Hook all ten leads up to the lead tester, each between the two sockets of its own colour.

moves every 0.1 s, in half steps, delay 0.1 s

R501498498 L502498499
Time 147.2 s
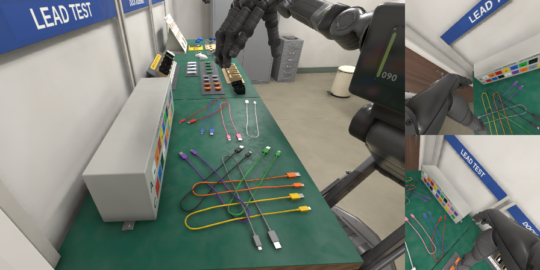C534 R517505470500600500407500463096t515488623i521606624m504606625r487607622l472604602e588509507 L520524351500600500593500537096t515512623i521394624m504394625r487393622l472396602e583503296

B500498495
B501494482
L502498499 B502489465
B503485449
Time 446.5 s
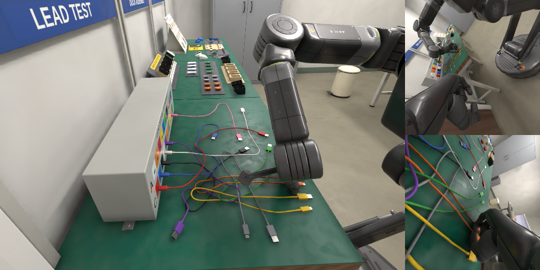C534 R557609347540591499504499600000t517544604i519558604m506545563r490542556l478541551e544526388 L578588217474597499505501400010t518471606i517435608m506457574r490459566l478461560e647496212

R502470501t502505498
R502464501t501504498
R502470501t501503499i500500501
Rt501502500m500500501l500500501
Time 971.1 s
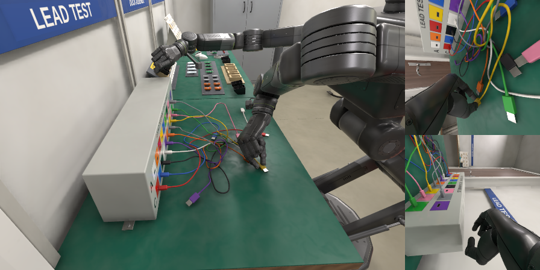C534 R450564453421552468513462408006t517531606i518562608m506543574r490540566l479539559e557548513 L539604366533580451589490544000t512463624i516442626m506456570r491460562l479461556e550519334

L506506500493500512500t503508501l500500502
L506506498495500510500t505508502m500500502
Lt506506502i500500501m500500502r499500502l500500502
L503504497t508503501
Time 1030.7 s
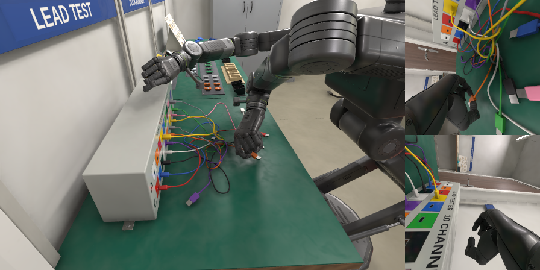C534 R454559395417542463521463410006t517531606i518562608m506543574r490540566l479539559e544546487 L536602372534584458578500563004t518467606i518440607m507455563r490457556l478458551e548517344

hold
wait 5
L502500499
hold
hold
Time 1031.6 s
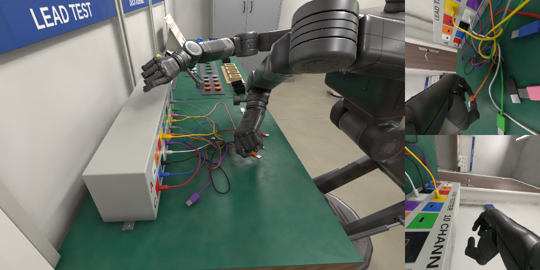C534 R454559395417542463521463410006t517531606i518562608m506543574r490540566l479539559e544546487 L536602372534584458578500563004t518467606i518440607m507455563r490457556l478458551e548516343

hold
L506498506500492500500
L508498514499484498500
L510498520499476498500
L511498522499474498500e495512525
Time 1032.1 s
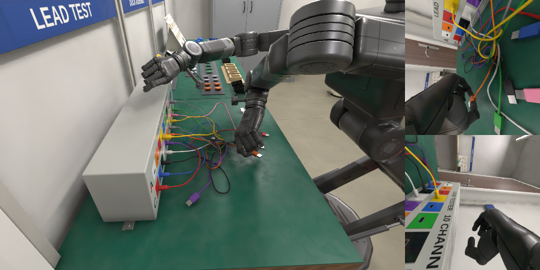C534 R454559395417542463521463410006t517531606i518562608m506543574r490540566l479539559e544546487 L537602374538584460573500568004t518467606i518440607m507455563r490457556l478458551e548517345

L511498524500472500500e495510526
L511500524500472500500
L511498522499474498500
L511500522499474498500
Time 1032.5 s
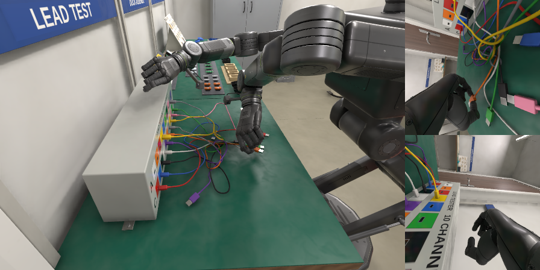C534 R454559395417542463521463410006t517531606i518562608m506543574r490540566l479539559e544546487 L539602379545583468559500581004t518467606i518440607m507455563r490457556l478458551e547519349

L511498524499472498500
L511498524498472499500
L511498524498472501500
L511498522500474500500
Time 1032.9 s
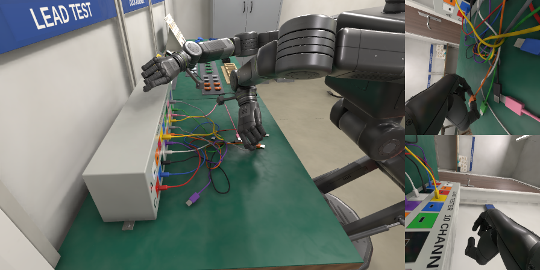C534 R454559395417542463521463410006t517531606i518562608m506543574r490540566l479539559e544546487 L541602384552582476543500590004t518467606i518440607m507455563r490457556l478458551e546523352

L510500520500476500500
L509500516499482498500
L507504510499488498500
L506508505500492500500
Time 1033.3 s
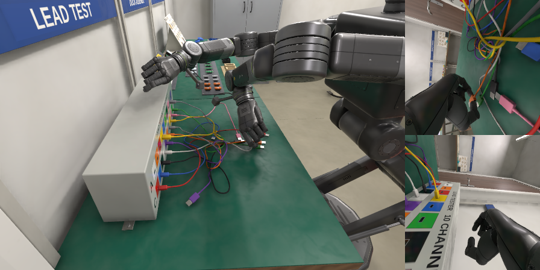C534 R454559395417542463521463410006t517531606i518562608m506543574r490540566l479539559e544546487 L543602388555582483529500596004t518467606i518440607m507455563r490457556l478458551e546525355

L502514501
L502514499
hold
hold
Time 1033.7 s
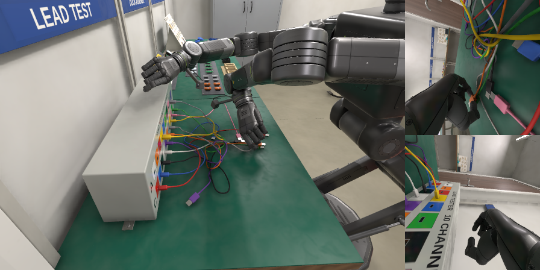C534 R454559395417542463521463410006t517531606i518562608m506543574r490540566l479539559e544546487 L543605389555582485526500597004t518467606i518440607m507455563r490457556l478458551e546528356

hold
Lt499498499i500503499
Lt500499500i500501500
Lt500501500i500499500
Lt500502500
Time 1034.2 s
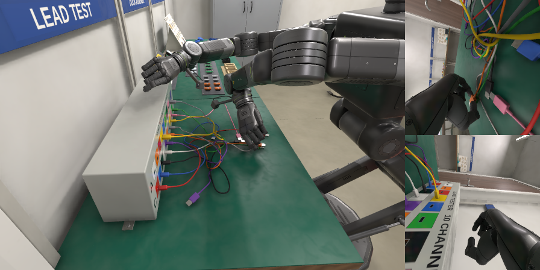C534 R454559395417542463521463410006t517531606i518562608m506543574r490540566l479539559e544546487 L543605389555582485526500597005t517467606i518439608m507455563r490457556l478458551e546528356

Lt500502500i500498500
Lt500503500i500497500
Lt500505501i499494500m500500502r500501501l500501501
Lt500505500m500501506r500500503l500500503
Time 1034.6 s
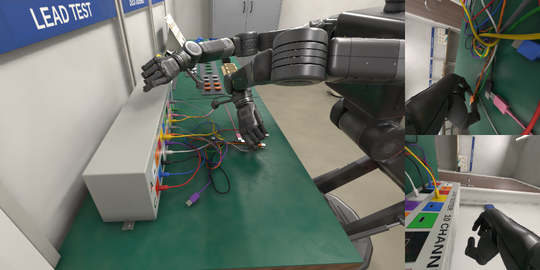C534 R454559395417542463521463410006t517531606i518562608m506543574r490540566l479539559e544546487 L543605389555582485526500597010t517470606i518436608m507455563r490457556l478458551e546528356

Lm500500506r500501504l500501504
Lm500500506l501503504
Lm500500505r500503504l501502504
Lm500501504r500502504l501501504
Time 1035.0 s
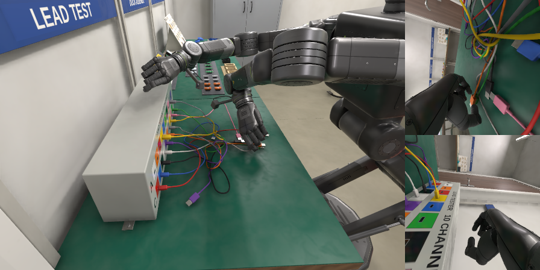C534 R454559395417542463521463410006t517531606i518562608m506543574r490540566l479539559e544546487 L543605389555582485526500597016t518474606i517432608m507456571r490458560l478461556e546528356

hold
Lr500500502
L502494499r500500502
L502492499m500500501
L501488498
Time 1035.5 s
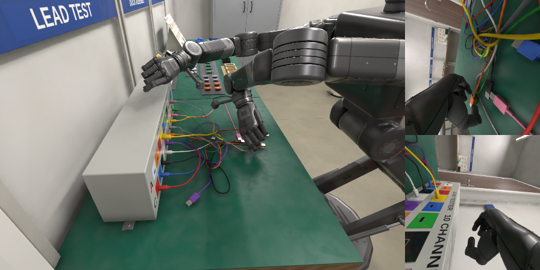C534 R454559395417542463521463410006t517531606i518562608m506543574r490540566l479539559e544546487 L543605389555582485526500597015t518475606i517432608m507457574r490460565l479461559e546528356

L501486498
L502484499
hold
hold
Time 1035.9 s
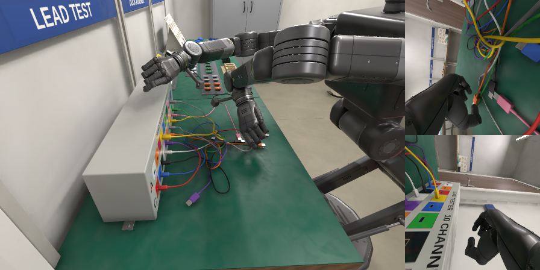C534 R454559395417542463521463410006t517531606i518562608m506543574r490540566l479539559e544546487 L543603388555582485526500597015t518475606i517432608m507457574r490460566l479461559e546526355

hold
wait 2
L499488498501494502500e501484504
L496478499501488504500e502474501
L494468500501482504500e504468499
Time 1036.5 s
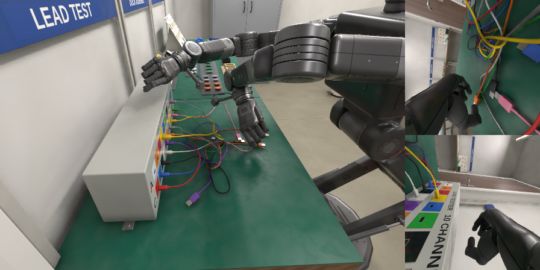C534 R454559395417542463521463410006t517531606i518562608m506543574r490540566l479539559e544547487 L543602389555582485525500597015t518475606i517432608m507457574r490460566l479461559e546525355

L494470500501482504500e503476497
L494474500501484504500e503480497
L496480499501488502500
hold
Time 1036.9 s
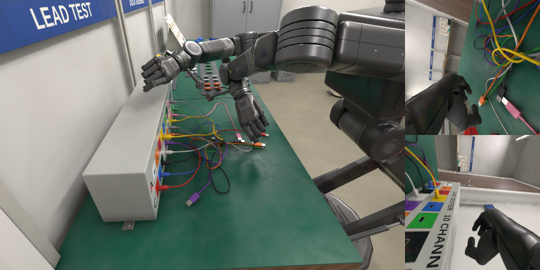C534 R454559395417542463521463410006t517531606i518562608m506543574r490540566l479539559e544546487 L541597389554584492514500599015t518475606i517432608m507457574r490460566l479461559e547520354

hold
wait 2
Lt500502504i499496506
Lt500512514i497485515
Lt500525518i498471516
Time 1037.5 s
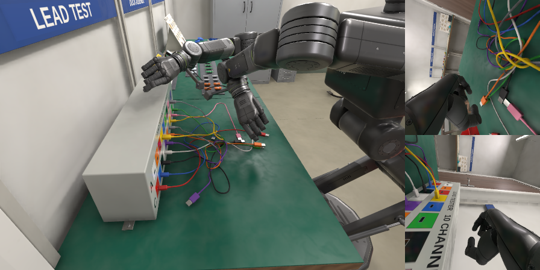C534 R454559395417542463521463410006t517531606i518562608m506543574r490540566l479539559e544546487 L541595389554584494511500599016t518475607i517431609m507457574r490460566l479461559e547519354

Lt500531512i500469508
Lt499524503
Lt498513498
Lt498505498
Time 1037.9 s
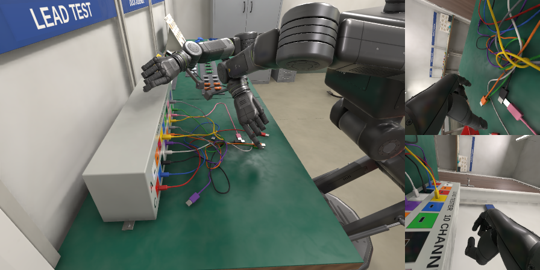C534 R454559395417542463521463410006t517531606i518562608m506543574r490540566l479539559e544546487 L541595389554584494511500599066t517507625i515396624m507457574r490460566l479461559e547519354

hold
Lt499494501i500502501
Lt499488501i499508501
Lt500483501i500511501
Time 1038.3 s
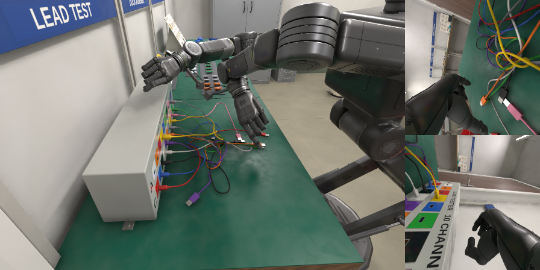C534 R454559395417542463521463410006t517531606i518562608m506543574r490540566l479539559e544546487 L541595389554584494511500599071t516511623i516395624m507457574r490460566l479461559e547519354

Lt500486500i500512500
Lt500487500i500513500
Lt500486500i500513500
Lt500485500i500513500
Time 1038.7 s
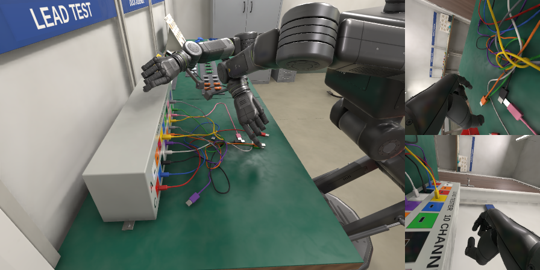C534 R454559395417542463521463410006t517531606i518562608m506543574r490540566l479539559e544546487 L541595389554584494511500599043t515492624i515411625m507457574r490460566l479461559e547519354

Lt500488500i500512500
Lt500491500i500512500
Lt500503500i500502500
Lt501488497i501514497m500500498r500499499l500500499
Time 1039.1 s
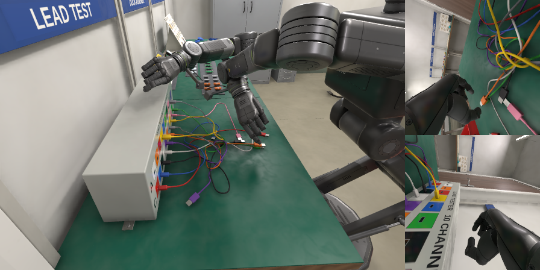C534 R454559395417542463521463410006t517531606i518562608m506543574r490540566l479539559e544546487 L541595389554584494511500599019t515476624i515427625m507457574r490460566l479461559e547519354

Lt500499500i500502500m499500500r500499500l500500501
Lt500498501i500502501r500500501l500500501
Lt500492498i501508498m500499500r500500501l501500500
Lt503470488i504530488m500500497r500500497l501500497
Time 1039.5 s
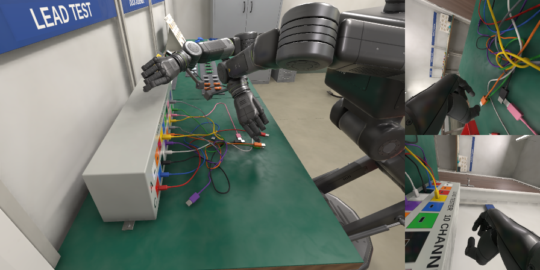C534 R454559395417542463521463410006t517531606i518562608m506543574r490540566l479539559e544546487 L541595389554584494511500599013t515473624i516432625m506457574r490460566l478461560e547519354

Lt500496499i500504499m500499500r500500499l501500500
Lt499512504i497488504m500500501r500500501l500500501
Lm500500502
L502500499i497493502
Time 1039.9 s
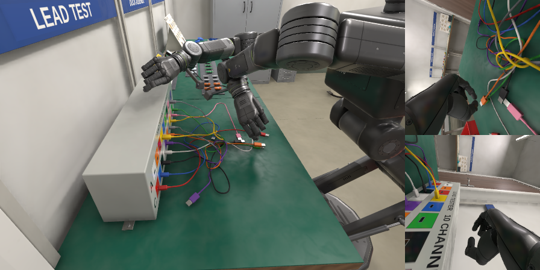C534 R454559395417542463521463410006t517531606i518562608m506543574r490540566l479539559e544546487 L541595389554584494511500599001t515464622i518441624m506456573r490460565l479461559e547519354

hold
L502502499t500501500
L501502498
hold
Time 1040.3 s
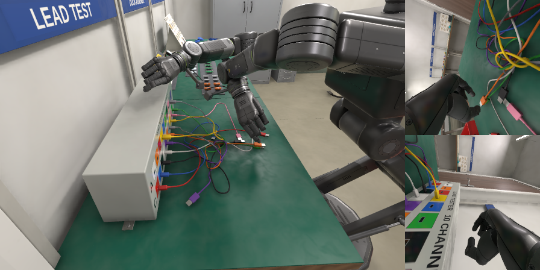C534 R454559395417542463521463410006t517531606i518562608m506543574r490540566l479539559e544546487 L541596389554584494511500599012t515473625i515434626m506456574r490460566l479461560e547519354

L502500499
L502502499
hold
L502502499
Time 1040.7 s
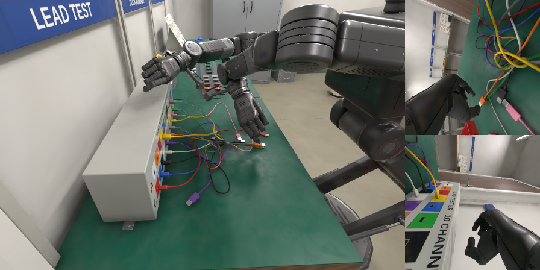C534 R454559395417542463521463410006t517531606i518562608m506543574r490540566l479539559e544546487 L541596389554584494511500599013t515473625i515434626m506456574r490460566l479461560e547520354

hold
L502502499
hold
L502502499
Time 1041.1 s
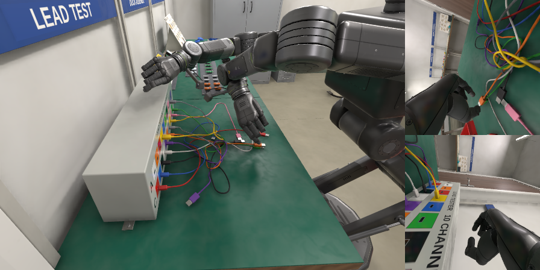C534 R454559395417542463521463410006t517531606i518562608m506543574r490540566l479539559e544546487 L541597389554584494511500599013t515473625i515434626m506456574r490460566l479461560e547520354

hold
L502502499
L501502498
L503502497
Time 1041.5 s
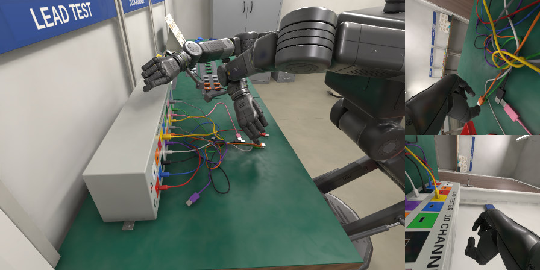C534 R454559395417542463521463410006t517531606i518562608m506543574r490540566l479539559e544546487 L541598389554584494511500599013t515473625i515434626m506456574r490460566l479461560e547520355

L501502498
L502504499
L502504499
L502504499
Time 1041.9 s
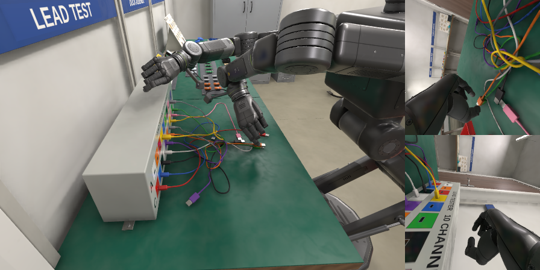C534 R454559395417542463521463410006t517531606i518562608m506543574r490540566l479539559e544546487 L541599389554584494511500599013t515473625i515434626m506456574r490460566l479461560e547521355

L502502499
L502502499
L502502499
L501504498
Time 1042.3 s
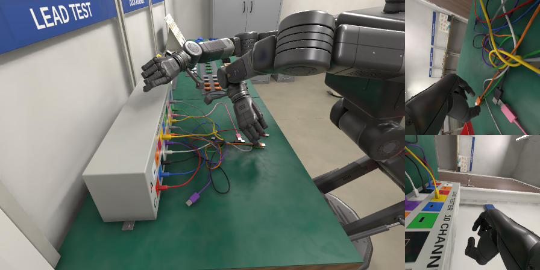C534 R454559395417542463521463410006t517531606i518562608m506543574r490540566l479539559e544546487 L541600389554584494511500599013t515473625i515434626m506456574r490460566l479461560e546522355

hold
hold
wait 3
L502502499
L502508499
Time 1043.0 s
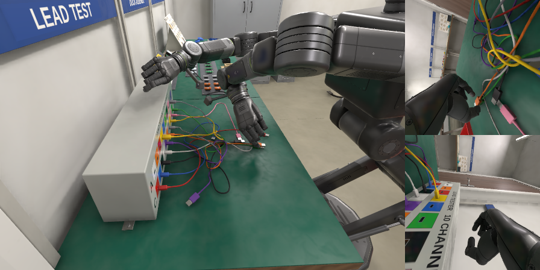C534 R454559395417542463521463410006t517531606i518562608m506543574r490540566l479539559e544546487 L541600389554584494511500599013t515473625i515434626m506456574r490460566l479461560e546522355

L504510499
L504510499
L502506501
L502504501
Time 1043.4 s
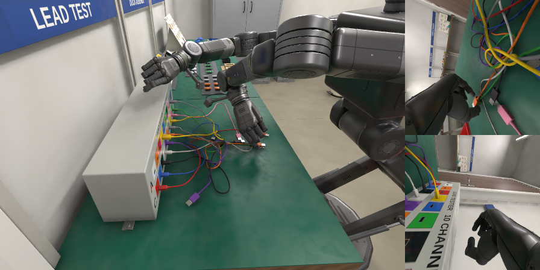C534 R454559395417542463521463410006t517531606i518562608m506543574r490540566l479539559e544546487 L541602389554584494511500599013t515473625i515434626m506456574r490460566l479461560e546523355

L502500499
hold
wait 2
Lt500496500i500503500
Lt500494500i500506500
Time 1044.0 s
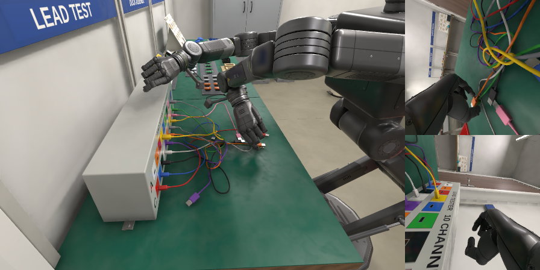C534 R454559395417542463521463410006t517531606i518562608m506543574r490540566l479539559e544546487 L541603389554584494511500599013t515473625i515434626m506456574r490460566l479461560e546524355

Li500506500
Lt500495500i500506500
Lt500499500i500502500
Lt501489496i502511496m500500499r500500499l500500499
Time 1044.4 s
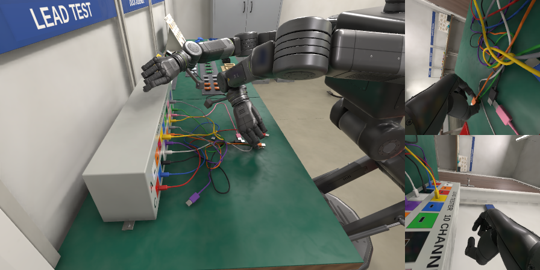C534 R454559395417542463521463410006t517531606i518562608m506543574r490540566l479539559e544546487 L541603389554584494511500599005t515468625i515439626m506456574r490460566l479461560e546524355

Lt502479492i504521491m500500497r500500497l500500497
Lt503472488i505527487l501500497
Lm500500497r500500497
Lm500500497r500500497l501499498
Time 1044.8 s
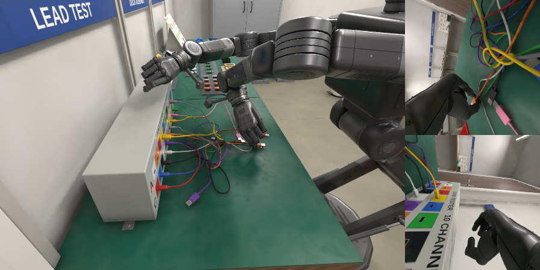C534 R454559395417542463521463410006t517531606i518562608m506543574r490540566l479539559e544546487 L541603389554584494511500599002t515466624i517441625m506456572r490460564l479461557e546524355

Li504527487m500500497l501500498
Lm500500497r500500497l500500498
Lm500500497r500500497l500500498
hold
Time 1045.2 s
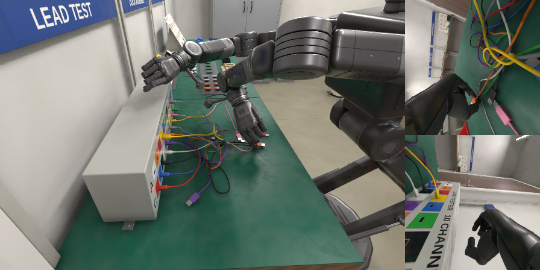C534 R454559395417542463521463410006t517531606i518562608m506543574r490540566l479539559e544546487 L541603389554584494511500599002t514466624i517441625m506456568r490460561l479461555e546524355

Lt505473488m500500497r500499498l500499498
L502494499
L502490499
L502484499m500499498r499499498l500499499
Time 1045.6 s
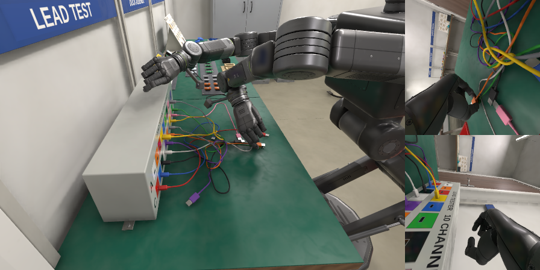C534 R454559395417542463521463410006t517531606i518562608m506543574r490540566l479539559e544546487 L541603389554584494511500599002t515465624i517441625m506456565r490459558l479460552e546524355

L502480499
L502474499
L501472498r500498499l500499499
L501480498
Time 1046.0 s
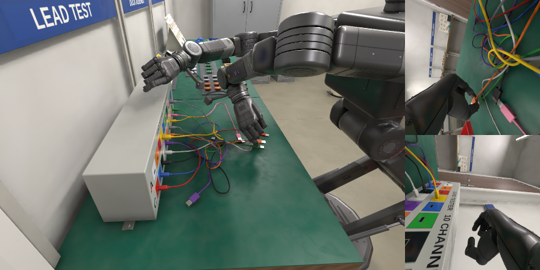C534 R454559395417542463521463410006t517531606i518562608m506543574r490540566l479539559e544546487 L541599389554584494511500599002t515465624i517441625m506455563r490458556l478459551e546522355

hold
hold
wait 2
L502496493500508500500
L500496485500518500500
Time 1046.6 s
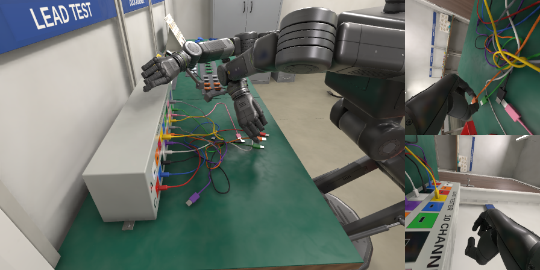C534 R454559395417542463521463410006t517531606i518562608m506543574r490540566l479539559e544546487 L541597389554584494511500599002t515465624i517441625m506455563r490457556l478458551e547520354

L498494480499526498500
L497494476499528498500e503482497
L497494476499530498500t505473489
L496494474499532498500
